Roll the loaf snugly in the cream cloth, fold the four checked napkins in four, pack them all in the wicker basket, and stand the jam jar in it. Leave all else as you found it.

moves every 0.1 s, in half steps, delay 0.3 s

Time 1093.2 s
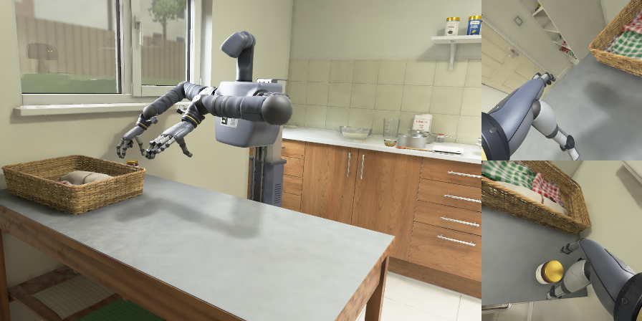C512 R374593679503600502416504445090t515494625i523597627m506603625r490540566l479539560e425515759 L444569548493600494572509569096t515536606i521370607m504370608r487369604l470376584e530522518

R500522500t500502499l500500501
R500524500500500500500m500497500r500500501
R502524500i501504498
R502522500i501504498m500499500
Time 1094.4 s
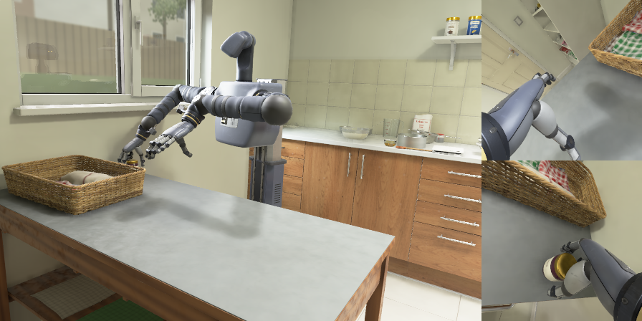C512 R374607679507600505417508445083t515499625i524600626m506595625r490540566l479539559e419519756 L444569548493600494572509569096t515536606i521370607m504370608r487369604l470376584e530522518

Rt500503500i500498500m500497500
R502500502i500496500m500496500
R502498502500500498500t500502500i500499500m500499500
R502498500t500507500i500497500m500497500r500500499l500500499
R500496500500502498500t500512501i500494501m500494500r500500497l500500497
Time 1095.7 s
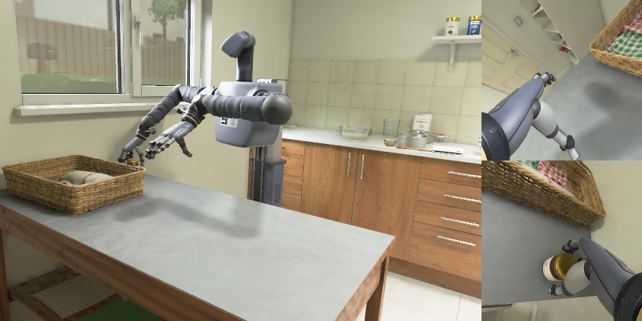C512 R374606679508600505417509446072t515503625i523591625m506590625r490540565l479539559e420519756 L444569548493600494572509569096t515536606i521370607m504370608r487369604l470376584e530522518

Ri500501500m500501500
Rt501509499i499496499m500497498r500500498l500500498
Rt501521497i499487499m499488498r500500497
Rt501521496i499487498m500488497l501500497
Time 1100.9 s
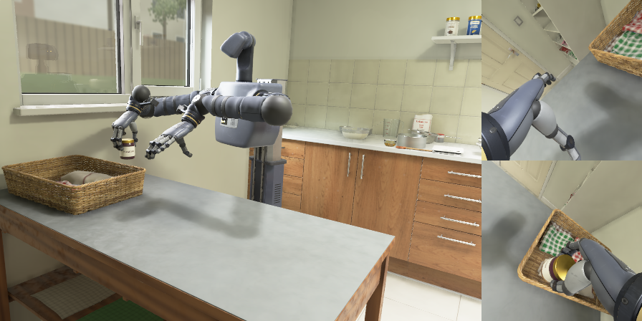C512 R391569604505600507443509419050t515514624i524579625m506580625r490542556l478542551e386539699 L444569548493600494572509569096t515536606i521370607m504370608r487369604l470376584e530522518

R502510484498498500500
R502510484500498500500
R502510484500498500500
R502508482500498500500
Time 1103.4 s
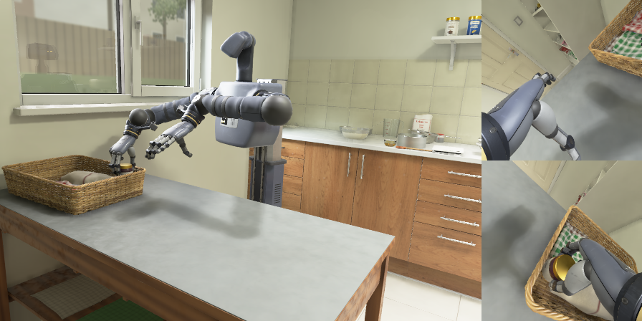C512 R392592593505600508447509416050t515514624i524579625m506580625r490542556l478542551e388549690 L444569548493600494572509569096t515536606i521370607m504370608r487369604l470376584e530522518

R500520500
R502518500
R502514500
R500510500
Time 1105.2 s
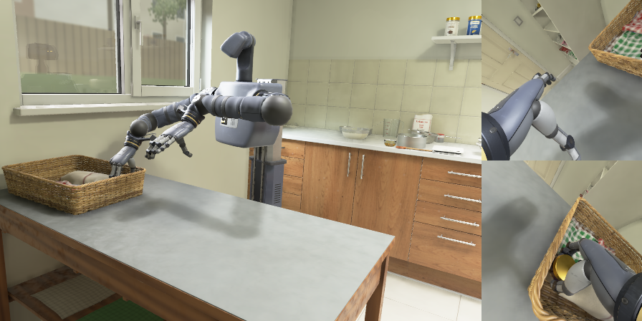C512 R392603593504600507447508416050t515514624i524579625m506580625r490542556l478542551e390555691 L444569548493600494572509569096t515536606i521370607m504370608r487369604l470376584e530522518

R500504500
R500504500
hold
R502502502
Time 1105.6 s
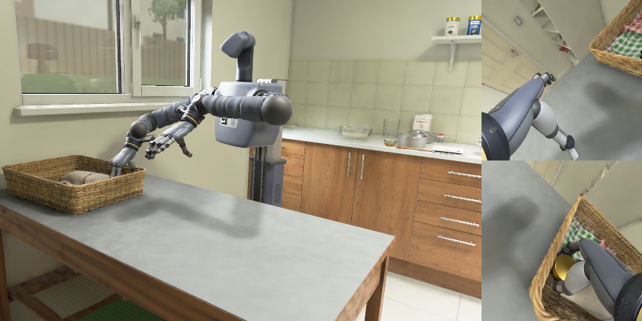C512 R392604593504600507447508416050t515514624i524579625m506580625r490542556l478542551e391555691 L444569548493600494572509569096t515536606i521370607m504370608r487369604l470376584e530522518

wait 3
R500504502502502498500t501512499i499494500m500494499
R500502502t501500500i500499500m500499500
Rt500498500i500501500m500501500
Rt500498500i500503500m500503500
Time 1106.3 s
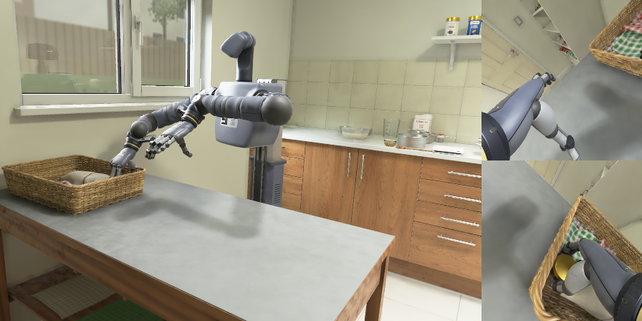C512 R392604593504600507447508416050t515514624i524579625m506580625r490542556l478542551e391555691 L444569548493600494572509569096t515536606i521370607m504370608r487369604l470376584e530522518

Rt500497500i500504500m500504500
Rt500493500i500508500m500508500r500499502l500499501
Rt500492500i500507500m500508500r500497503l501498505
Ri500505500m500505500r500499506l500499503
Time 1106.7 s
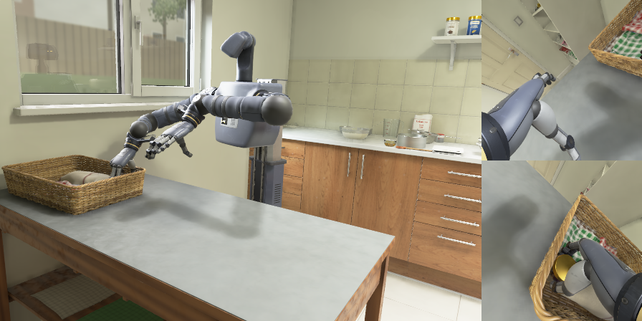C512 R392604593505600508446509416055t515511624i524581625m506582625r490542556l478542551e391555690 L444569548493600494572509569096t515536606i521370607m504370608r487369604l470376584e530522518

Rr500499504l501498505
Rr500500503l500499504
Rr500500502
Rr500500502l500500502
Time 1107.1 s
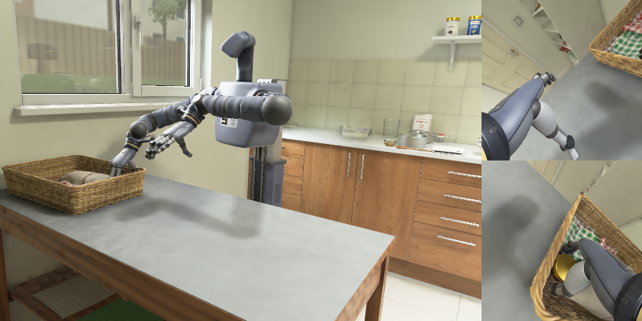C512 R392605593505600508446509416071t515504625i524589626m506590625r490540560l478541554e391555690 L444569548493600494572509569096t515536606i521370607m504370608r487369604l470376584e530522518

Rr500500502
Rr500500502l501500501
Rr500500502
R500498500
R500494500
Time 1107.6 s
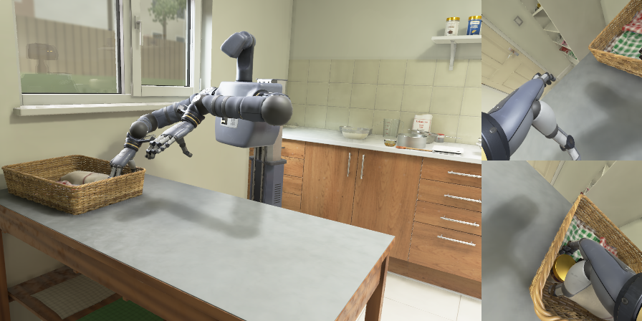C512 R392604593505600507446509416072t515503624i524590626m506590625r490540564l478539559e391555690 L444569548493600494572509569096t515536606i521370607m504370608r487369604l470376584e530522518

R500488500
R500480502e494484498
R500476502
R500474500
R500474498
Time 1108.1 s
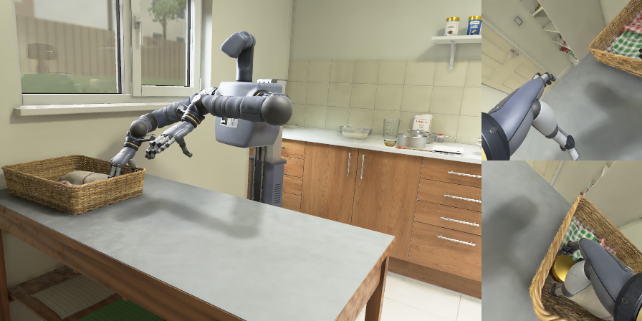C512 R392603593505600507446509416072t515503624i524590626m506590625r490540566l479539559e390555690 L444569548493600494572509569096t515536606i521370607m504370608r487369604l470376584e530522518

R500474500
R500474500
R498472500
R498468500
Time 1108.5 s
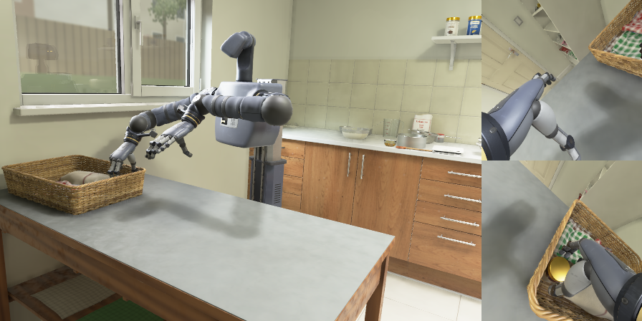C512 R392598593505600507446509416072t515503624i524590626m506590625r490540566l479539559e389552690 L444569548493600494572509569096t515536606i521370607m504370608r487369604l470376584e530522518

R498462502
R498460502
R498460502
R498460502
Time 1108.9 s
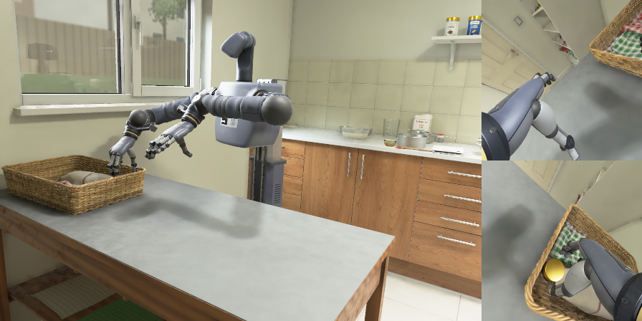C512 R391592593505600507446509416072t515503624i524590626m506590625r490540566l479539559e388549690 L444569548493600494572509569096t515536606i521370607m504370608r487369604l470376584e530522518

R498460502
R498460504t500494500i500507500m500507500
R498462512t500486499i500512500m500515500
R500468522500502500500t500486499i500511500m500515500
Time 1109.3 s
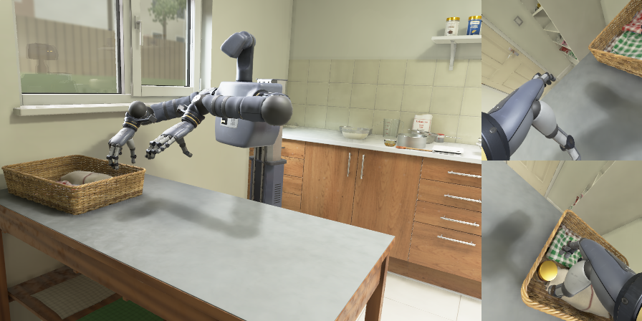C512 R391583594505600507446509416072t515503624i524590626m506590625r490540566l479539559e387546689 L444569548493600494572509569096t515536606i521370607m504370608r487369604l470376584e530522518

R501470532498506502500i500507499
R501472538496508502500i500504499
R501474544498508502500e499482542
R501474544498506502500e501482540
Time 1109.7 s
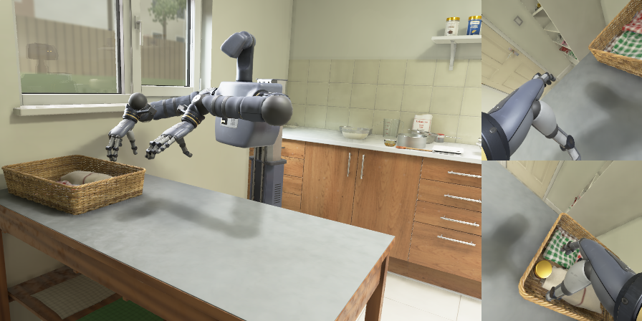C512 R391575596505600507446509417096t515490624i524602626m506603626r490540566l479539559e386542691 L444569548493600494572509569096t515536606i521370607m504370608r487369604l470376584e530522518

R501474542498506502500e503486538
R501476540498506502500e503486540
R501480540498506502500
R501486542498506500500
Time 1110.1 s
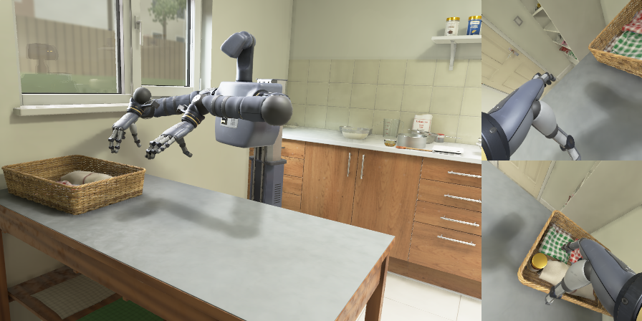C512 R391569605503600505441506420096t515487622i524605625m506606625r490540566l479539559e386539699 L444569548493600494572509569096t515536606i521370607m504370608r487369604l470376584e530522518

R501492542498506500500
R499496540498506502500
R499498538500506502500
R501498540500506500500
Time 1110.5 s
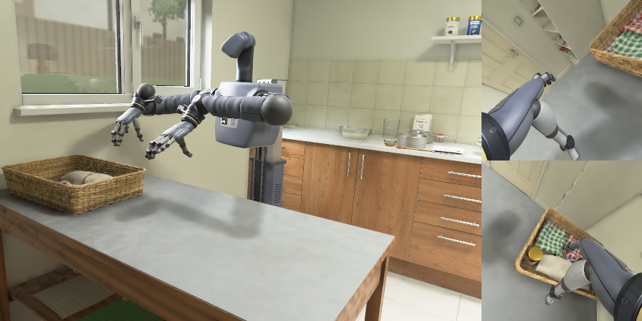C512 R391565612502600503438503422096t515487622i524605625m506606625r490540566l479539559e388537708 L444569548493600494572509569096t515536606i521370607m504370608r487369604l470376584e530522518

R501496540500506500500
R499496540498506500500
R499498540498504502500
R499498538500504502500
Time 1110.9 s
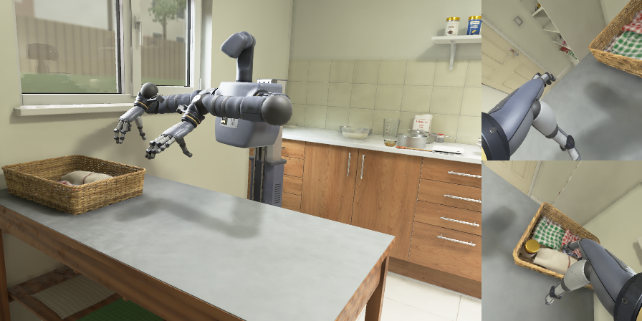C512 R391564622501600502434502425096t515487622i524605625m506606625r490540566l479539559e390535717 L444569548493600494572509569096t515536606i521370607m504370608r487369604l470376584e530522518

R501498530500504500500
R500498520500504500500
hold
R500500502
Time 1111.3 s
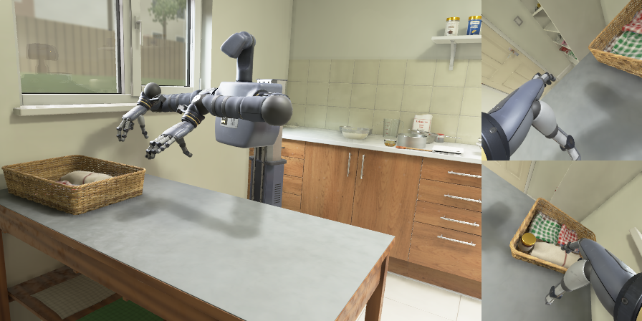C512 R391564631500600500431500428096t515487622i524605625m506606625r490540566l479539559e394533726 L444569548493600494572509569096t515536606i521370607m504370608r487369604l470376584e530522518

hold
hold
hold
hold
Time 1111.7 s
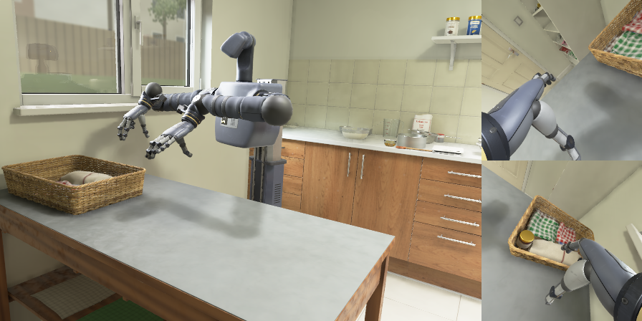C512 R391563633500600500430500429096t515487622i524605625m506606625r490540566l479539559e395533729 L444569548493600494572509569096t515536606i521370607m504370608r487369604l470376584e530522518

hold
hold
hold
hold
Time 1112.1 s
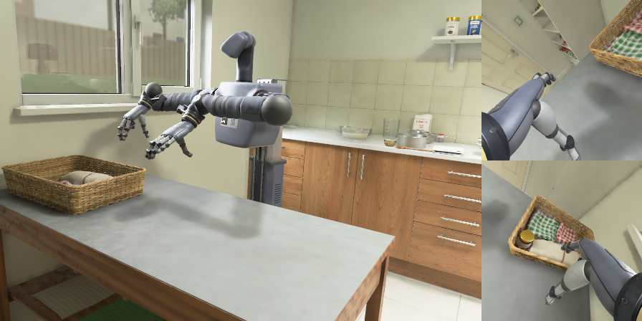C512 R391563633500600500430500429096t515487622i524605625m506606625r490540566l479539559e395533729 L444569548493600494572509569096t515536606i521370607m504370608r487369604l470376584e530522518

hold
hold
hold
hold
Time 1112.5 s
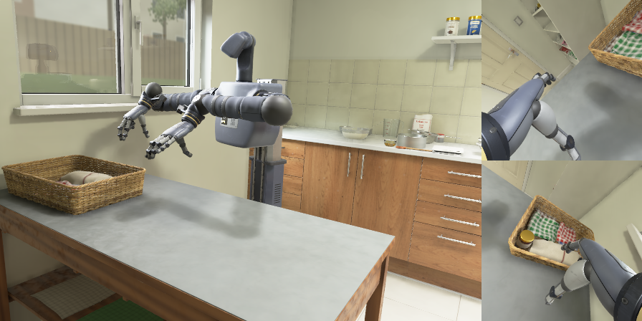C512 R391563633500600500430500429096t515487622i524605625m506606625r490540566l479539559e395533729 L444569548493600494572509569096t515536606i521370607m504370608r487369604l470376584e530522518

done
